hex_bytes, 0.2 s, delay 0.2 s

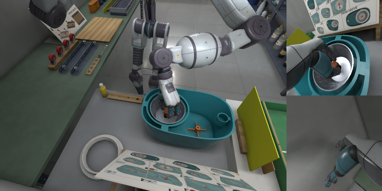R -293 -30 386, 30 43 -85, -92 -11 -37, 119, tips 21 -14 152, 30 130 154, 6 130 155. L 99 610 398, 1 100 0, -46 1 89, 25, tips 28 -34 153, 29 -84 154, 1 -76 155. Camera 749, -2 78 63, 100 2 0

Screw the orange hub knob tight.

8007FF8008008008000008008008008008008008008008007FF800800800800800FC57DA7DB7F880682B7EE8128117FC
